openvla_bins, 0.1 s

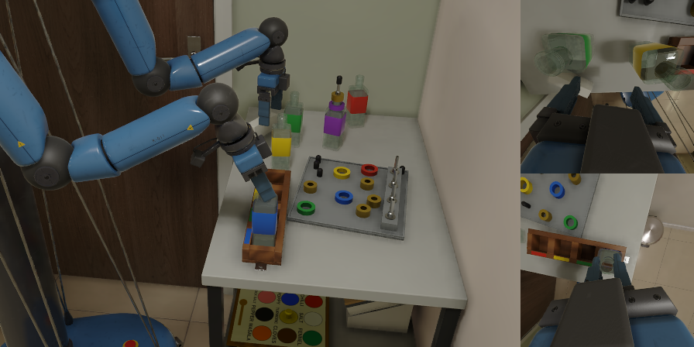R 11 33 1140, 39 71 59, 25 53 -81, 24. L 28 -165 1524, -2 84 54, -33 51 -80, 94. Base. Camera 807, 2 -84 -54

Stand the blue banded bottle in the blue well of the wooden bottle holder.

128 130 129 128 128 128 30 128 128 128 128 128 128 255 128 128 128
